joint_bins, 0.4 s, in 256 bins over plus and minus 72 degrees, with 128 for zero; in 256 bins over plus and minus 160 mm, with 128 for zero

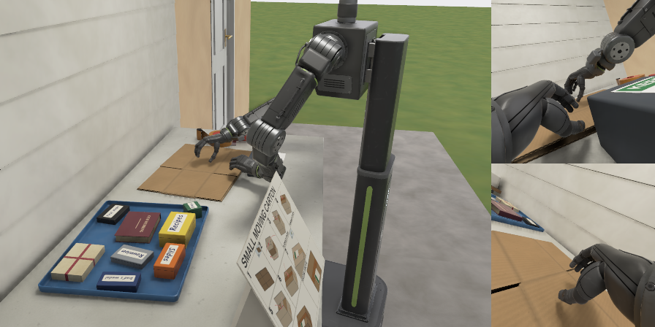R joints 40 8 -77 56 6 -1 52, 552 106 58, 22 47 -86, 69 55 47, 44, tips 12 11 105, 18 67 105, 3 67 105, -10 68 102, -23 70 92. L joints 26 42 -101 92 -77 -66 157, 394 110 47, 61 -48 -64, -76 -12 -64, 24, tips 12 -21 104, 18 -57 106, 3 -58 105, -10 -58 102, -23 -60 92. Torso joints 826. Base. Camera -266 1553 746, 37 -84 -40, -91 -41 1

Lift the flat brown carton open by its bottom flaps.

127 126 129 124 128 130 127 137 128 128 128 128 128 128 128 128 128 128 128 128 128 128 128 128 128 128 128 128 128 128 76 128 128 128 128 128 128 128 128 128 128 128 128 128 128 128 128 128 128 128
